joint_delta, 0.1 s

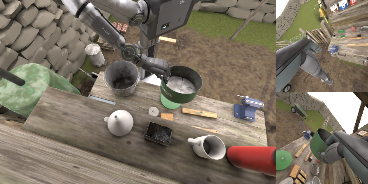R joints -14 132 132 57 12 37, 504 -324 509, 38 17 -91, 49 79 35, 0, tips 22 51 146, 24 65 149, 4 61 148, -14 58 144, -33 73 129. L joints 20 145 113 134 -55 23, 449 408 740, 0 0 -100, -100 0 0, 114, tips 18 13 147, 25 -124 148, 5 -124 149, -15 -125 145, -33 -123 122. Torso joints 927. Camera 738 -604 1109, -35 19 -92, 48 87 -1

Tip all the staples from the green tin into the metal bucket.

R402457461370645396500t493536479i499470484m501490494r501496498l500500500 L501499500500498500500
